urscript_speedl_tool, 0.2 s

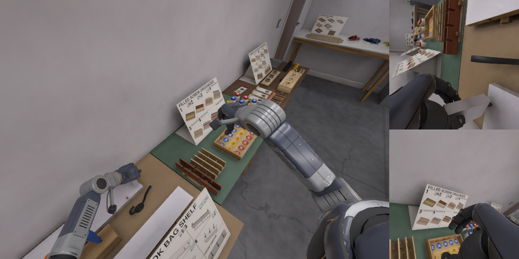R 111 422 437, -5 97 25, -19 -25 95, 40, tips 15 20 125, 24 74 125, 7 74 125, -10 40 66, -22 39 60. L -310 728 406, -34 78 52, -89 -9 -45, 15, tips 17 -32 125, 24 -63 125, 8 -61 124, -10 -43 55, -22 -42 51. Base. Camera 1706, 0 71 70, 100 0 0

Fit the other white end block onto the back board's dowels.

speedl(in_tool([0.000, 0.000, 0.000, 0.00, 0.00, 0.00]), a=5) # right
rq_move(150) # right
set_thumb([0.000, 0.000, 0.000]) # right
set_index([0.000, 0.000, 0.000]) # right
set_middle([0.000, 0.000, 0.000]) # right
set_ring([0.000, 0.000, 0.000]) # right
set_little([0.000, 0.000, 0.000]) # right
speedl(in_tool([0.014, 0.001, 0.014, 0.00, 0.00, 0.00]), a=5) # left
rq_move(254) # left
set_thumb([0.000, 0.000, 0.000]) # left
set_index([0.000, 0.000, 0.000]) # left
set_middle([0.000, 0.000, 0.000]) # left
set_ring([0.000, 0.000, 0.000]) # left
set_little([0.000, 0.000, 0.000]) # left
set_base([0.000, 0.000, 0.00])
